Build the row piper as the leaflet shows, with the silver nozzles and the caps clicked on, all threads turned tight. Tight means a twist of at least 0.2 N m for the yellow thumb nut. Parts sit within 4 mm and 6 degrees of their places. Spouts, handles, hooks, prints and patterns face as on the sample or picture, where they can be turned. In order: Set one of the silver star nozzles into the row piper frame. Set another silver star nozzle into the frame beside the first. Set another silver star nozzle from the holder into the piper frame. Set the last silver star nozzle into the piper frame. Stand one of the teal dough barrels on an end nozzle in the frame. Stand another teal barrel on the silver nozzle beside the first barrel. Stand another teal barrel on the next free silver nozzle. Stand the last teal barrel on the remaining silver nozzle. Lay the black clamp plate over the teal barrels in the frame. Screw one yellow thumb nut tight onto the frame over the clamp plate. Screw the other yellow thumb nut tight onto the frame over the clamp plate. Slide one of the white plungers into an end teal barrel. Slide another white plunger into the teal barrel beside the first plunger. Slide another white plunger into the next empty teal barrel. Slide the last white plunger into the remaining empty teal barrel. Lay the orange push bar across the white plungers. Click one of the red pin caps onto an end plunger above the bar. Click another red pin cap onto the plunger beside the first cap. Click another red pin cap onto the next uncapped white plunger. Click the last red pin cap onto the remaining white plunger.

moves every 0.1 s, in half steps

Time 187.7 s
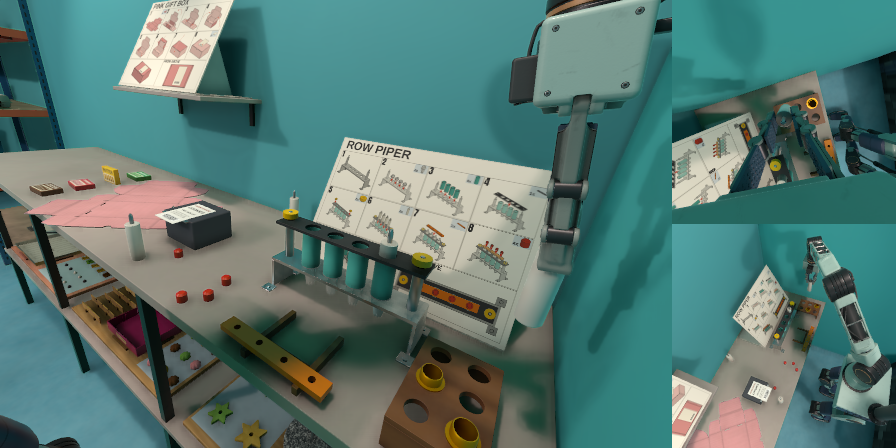C522 R554525313514598490441500419025e460438327

R472406530
R467412539
R460418549
R454424555500498500500
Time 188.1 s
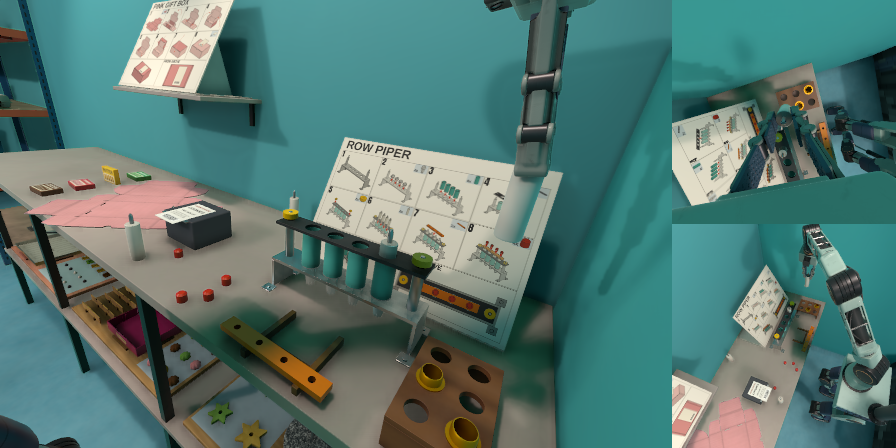C522 R547506322515598490441500419025e450430328

R447436560
R444446565
R441450571501498503500
R440456570
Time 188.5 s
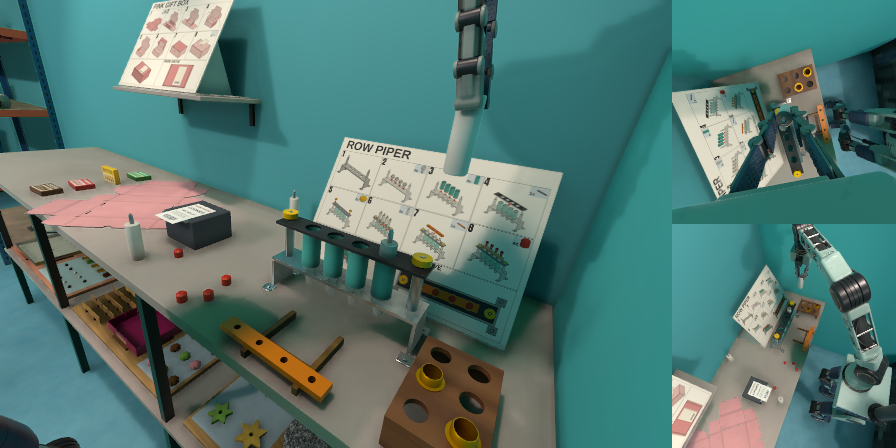C522 R534494337515598490443500418025e438423330

R437464575
R439482576
R440514572
R448546563
